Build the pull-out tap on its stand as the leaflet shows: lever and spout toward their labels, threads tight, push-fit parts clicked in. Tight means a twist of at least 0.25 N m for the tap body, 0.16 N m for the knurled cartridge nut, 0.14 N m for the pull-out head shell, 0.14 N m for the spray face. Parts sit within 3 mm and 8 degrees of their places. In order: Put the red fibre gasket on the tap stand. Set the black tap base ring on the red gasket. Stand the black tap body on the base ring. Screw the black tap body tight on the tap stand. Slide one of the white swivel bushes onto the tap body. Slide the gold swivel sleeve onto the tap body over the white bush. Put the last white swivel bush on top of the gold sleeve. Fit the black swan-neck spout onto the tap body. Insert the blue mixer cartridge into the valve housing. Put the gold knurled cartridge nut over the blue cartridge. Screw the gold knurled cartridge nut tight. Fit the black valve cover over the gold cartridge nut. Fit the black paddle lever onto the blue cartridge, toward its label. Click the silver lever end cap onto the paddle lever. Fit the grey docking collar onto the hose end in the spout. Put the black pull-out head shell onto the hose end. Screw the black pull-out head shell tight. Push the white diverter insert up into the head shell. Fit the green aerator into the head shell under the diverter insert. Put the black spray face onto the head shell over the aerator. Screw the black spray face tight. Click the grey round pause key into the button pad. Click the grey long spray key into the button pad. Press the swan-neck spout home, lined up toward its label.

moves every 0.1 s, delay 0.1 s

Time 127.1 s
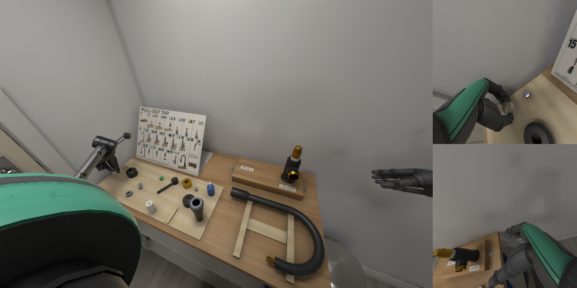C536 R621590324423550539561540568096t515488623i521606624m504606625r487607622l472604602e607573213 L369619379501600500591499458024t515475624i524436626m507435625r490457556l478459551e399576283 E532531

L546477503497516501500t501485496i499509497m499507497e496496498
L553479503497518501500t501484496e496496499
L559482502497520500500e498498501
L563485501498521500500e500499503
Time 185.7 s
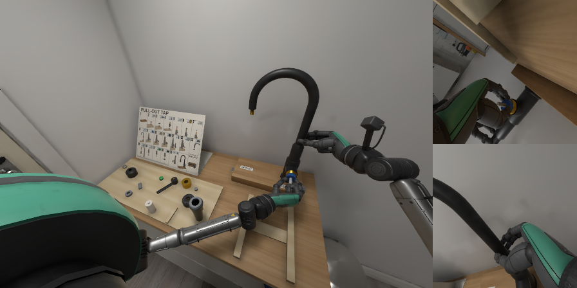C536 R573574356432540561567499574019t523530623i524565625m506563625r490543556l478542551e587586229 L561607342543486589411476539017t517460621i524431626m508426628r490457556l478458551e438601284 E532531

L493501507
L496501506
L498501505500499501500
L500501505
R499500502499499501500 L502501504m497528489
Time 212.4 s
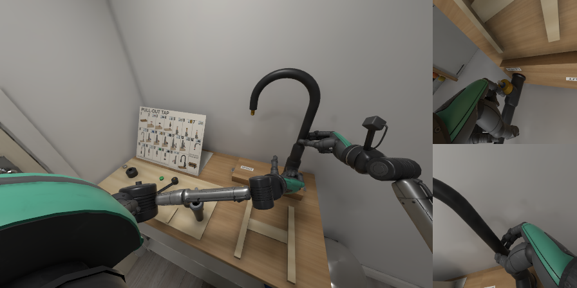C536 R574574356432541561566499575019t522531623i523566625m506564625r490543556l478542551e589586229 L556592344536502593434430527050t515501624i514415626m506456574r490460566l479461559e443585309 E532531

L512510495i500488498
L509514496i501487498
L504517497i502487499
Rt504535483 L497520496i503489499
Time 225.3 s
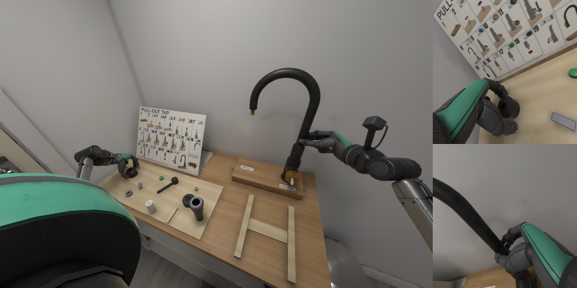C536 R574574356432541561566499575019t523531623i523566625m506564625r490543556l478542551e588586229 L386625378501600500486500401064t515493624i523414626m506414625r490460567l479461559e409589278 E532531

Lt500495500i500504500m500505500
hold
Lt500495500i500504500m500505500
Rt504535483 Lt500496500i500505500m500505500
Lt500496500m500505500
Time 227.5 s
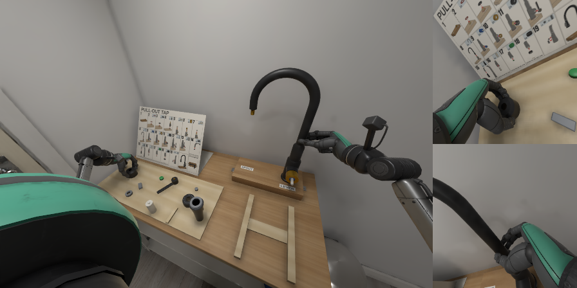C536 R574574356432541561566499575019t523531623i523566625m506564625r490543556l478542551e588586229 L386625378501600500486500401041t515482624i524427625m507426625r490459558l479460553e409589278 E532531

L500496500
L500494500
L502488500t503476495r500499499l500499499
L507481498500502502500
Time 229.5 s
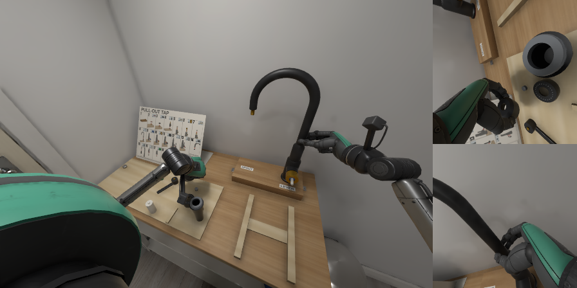C536 R574574356432541561566499575019t523531623i523566625m506564625r490543556l478542551e588586229 L473610353451571551413463467040t516482624i524428625m506426625r490457556l478459551e407586282 E532531

L562499478511528510500e523508521
Re503498500 L562499478511528509500e526510518
L562499479512528509500e529512515
L561498479514527508500
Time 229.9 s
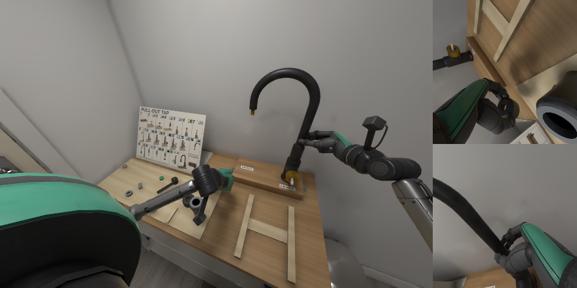C536 R574574356432541561566499575019t523531623i523566625m506564625r490543556l478542551e589585229 L499609344466554577412452495040t516482624i524428625m506426625r490457556l478459551e418590290 E532531

L560499479515527507500
L560499479516527506500
L560499479516527505500
L559499479517526504500
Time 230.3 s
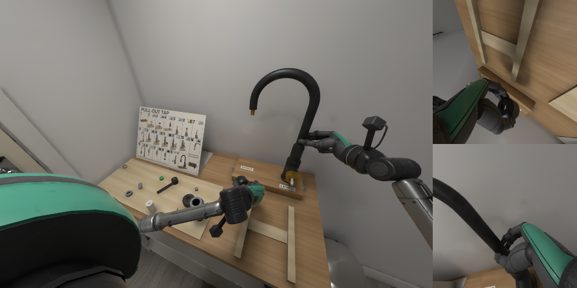C536 R574574356432541561566499575019t523531623i523566625m506564625r490543556l478542551e589586229 L522608337491535593419443513040t516482624i524428625m506426625r490457556l478459551e428594292 E532531

L556499482517524503500
L551499486516522503500
L545500493513518502500
L538500502510514501500
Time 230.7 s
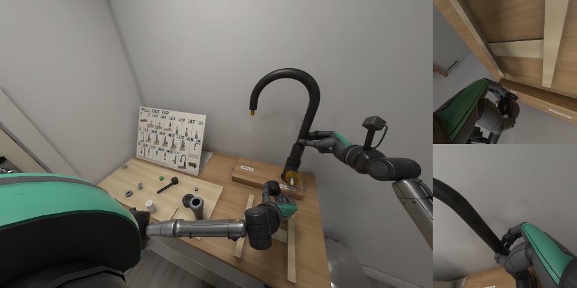C536 R574574356432541561566499575019t523531623i523566625m506564625r490543556l478542551e589585229 L547606329522512597429434524040t516482624i524428625m506426625r490457556l478459551e439596295 E532531

L530500510508510500500
L520500515505506500500
L511500514502503500500
hold
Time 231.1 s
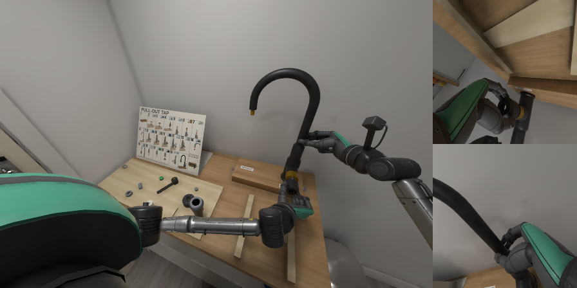C536 R574574356432541561566499575019t523531623i523566625m506564625r490543556l478542551e589585229 L560606331536501593434430526040t516482624i524428625m506426625r490457556l478459551e446595299 E532531

L501499502
hold
L500500501
L500501502500501500500
L501501504500502499500
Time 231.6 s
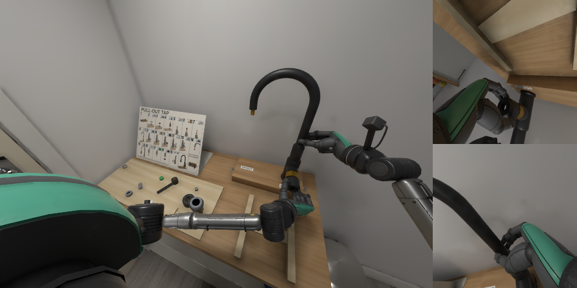C536 R574574356432541561566499575019t523531623i523566625m506564625r490543556l478542551e589586229 L561606333537501593434430527040t516482624i524428625m506426625r490457556l478459551e446594300 E532531

L501501505500502499500
L501502504501502500500
L501501503t499476495m499513496
L501501504
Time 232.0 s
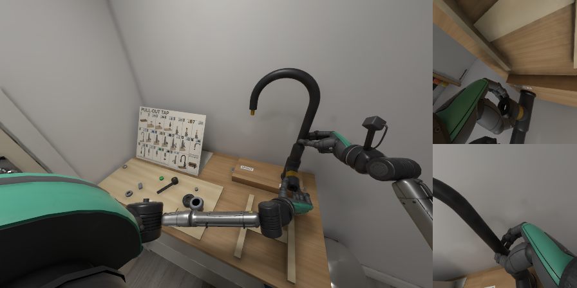C536 R574574356432541561566499575019t523531623i523566625m506564625r490543556l478542551e589586229 L562606335539500592434430528040t516482624i524428625m506426625r490457556l478459551e446593300 E532531

L501500505
L502500505i500509499
L502499504
L501499504
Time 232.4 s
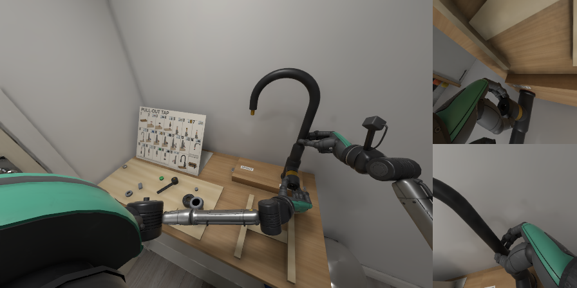C536 R574574356432541561566499575019t523531623i523566625m506564625r490543556l478542551e589586229 L563606336540500592435430528040t515482624i524428625m506426625r490457556l478459551e446593301 E532531

L501500503
hold
Lt502476494
hold
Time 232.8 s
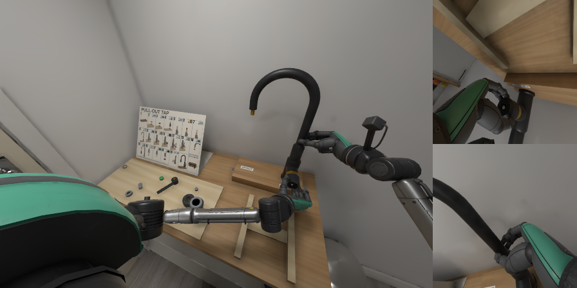C536 R574574356432541561566499575019t523531623i523566625m506564625r490543556l478542551e589585229 L563606337540499592435430528040t515482624i524428626m506426625r490457556l478459551e447593301 E532531

hold
L501500503t503463488i498516496m500520493r500500501l500500501
L502500507t505450478i497524492m499526488
L503499509t506449477m499527488
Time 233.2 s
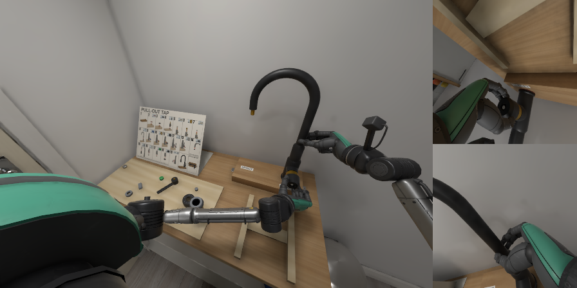C536 R574574356432541561566499575019t523531623i523566625m506564625r490543556l478542551e589586229 L563606338540499592435430528040t515482624i524428626m506426625r490457556l478459551e447593302 E532531

L503500508t506448476i496526491m500529487r500500499
L503500507l501500499
L502500506
L502499506
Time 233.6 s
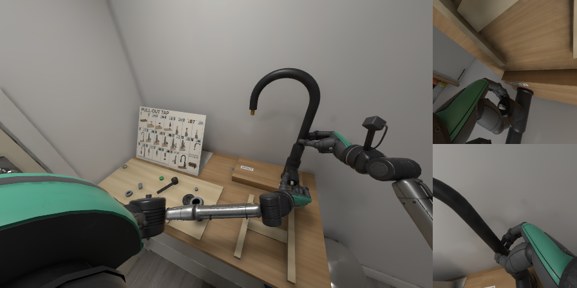C536 R574574356432541561566499575019t523531623i523566625m506564625r490543556l478542551e589586229 L565606341540499592435430528039t515482625i524429625m510427625r490457556l478459551e448592303 E532531

L501499506
L501498509
L501497511
L501496513
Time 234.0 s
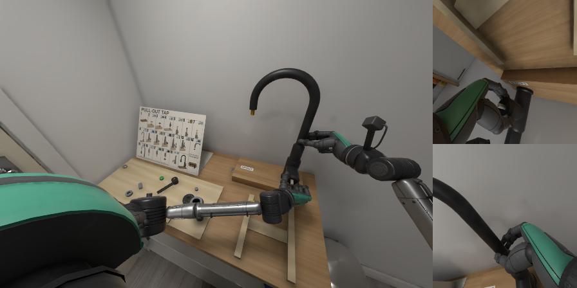C536 R574574356432541561566499575019t523531623i523566625m506564625r490543556l478542551e589585229 L565606342540500592435430529039t515482625i525429625m511427625r490457556l478459551e449591304 E532531

L502495515t508448475i496525492
L502495516t507448475i496526491m495527489
L502495518
hold
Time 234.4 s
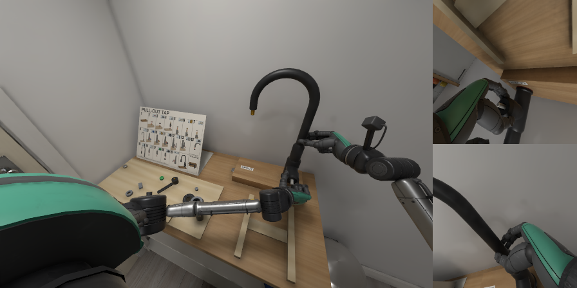C536 R574574357432541561566499575019t523532623i523566626m506564625r490543556l478542551e589586230 L565606343540501591435430529039t515481624i525429625m510426625r490457556l478459551e449591304 E532531

hold
hold
L502496513
L501497509
L501499505
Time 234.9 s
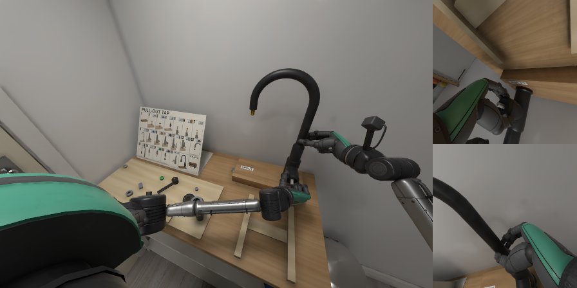C536 R574574357432541561566499575019t523532623i523566626m506564625r490543556l478542551e589586230 L565606343540500591435430529038t514480624i525428625m508425625r490457556l478459551e448591304 E532531

L501500502
L500500499
L500501498
L500501498
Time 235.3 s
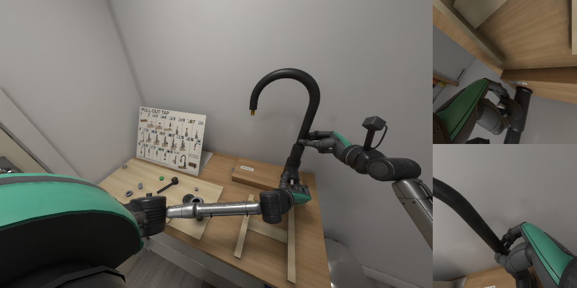C536 R574574356432541561566499575019t523531623i523566626m506564625r490543556l478542551e589586229 L565606342540500592435430528039t514481624i525428625m508426625r490457556l478459551e448591303 E532531

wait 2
Lt503471493i498514497m498515496
Lt500499500i500501500m500501500
Lt500501500i500499500m500499500
L500500498t500500499i500498500m501498500
Lt500500499i500498500m500498500
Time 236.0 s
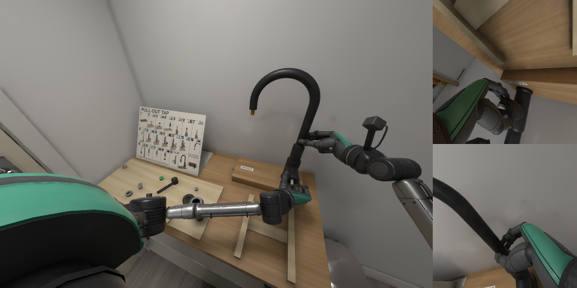C536 R574574356432540561566499575019t523531623i523566626m506564625r490543556l478542551e589586229 L565606342540499592435430528043t514484624i525428626m508425626r490457556l478459551e448592303 E532531

Lt500501500i500497500m500498500
Lt501507500i499492500m499493500r500500503l500500502
Lt501511500i499488500m499488500r500501503l500501503
Lt501508500r500502507l501502506
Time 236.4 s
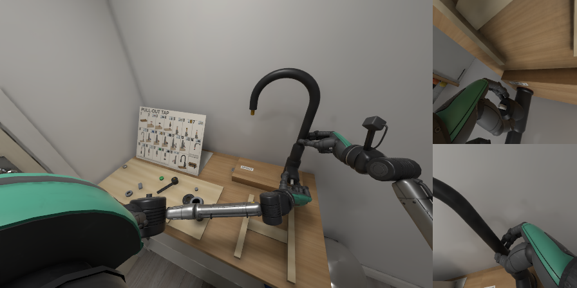C536 R574574356432541561566499575019t523531623i523566626m506564625r490543556l478542551e589586229 L565606341540500592435430528050t514487624i525423626m508421626r490457556l478459551e448592303 E532531

Lt500503500m499496499r500501504l500501504
Lt500499501m499501500r500501503
Lt500498500m499502500r500500502l500500502
hold
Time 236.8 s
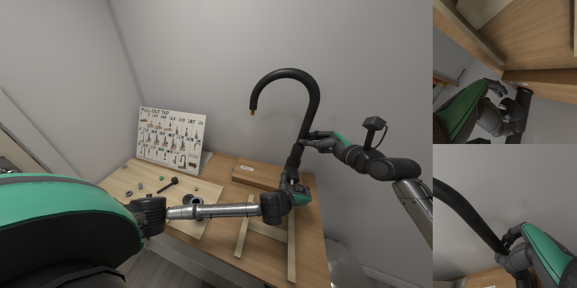C536 R574574356432541561566499575019t523531623i523566626m506564625r490543556l478542551e589586229 L565606341540499592435430528065t515493624i524414626m506413626r490459563l478460557e448592303 E532531

L499500500r500500502
L496501495499499500500r500500502l500500501
L489501486498498499500l500500501
L480503483495495497500
L470507487491490494500
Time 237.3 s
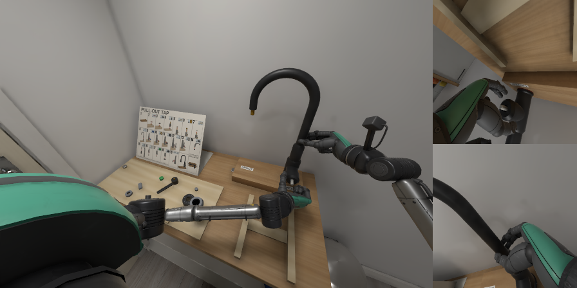C536 R574574356432540561566499575019t523531623i523566626m506564625r490543556l478542551e589586229 L562607337538501592433431528064t515492624i524414626m506413626r490459565l478460559e445593300 E532531

L460508496486484491500l501501501
L453508505481479488500
L447507512478475486500
L442504515477472485500
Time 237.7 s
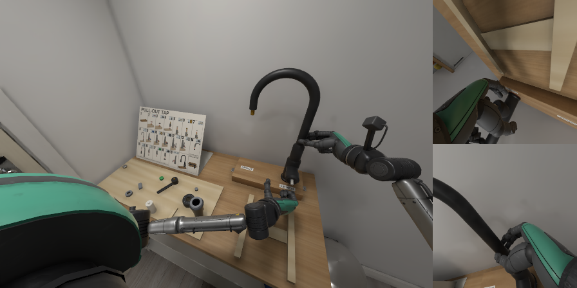C536 R574574356432540561566499575019t523531623i523566626m506564625r490543556l478542551e589586229 L547610336520515597421445525064t515492624i524414626m506413626r490459566l479461560e436595294 E532531

L440499516477471483500
L439496517477471482500
L438495518477472482500
L437494520477472483500e466487483
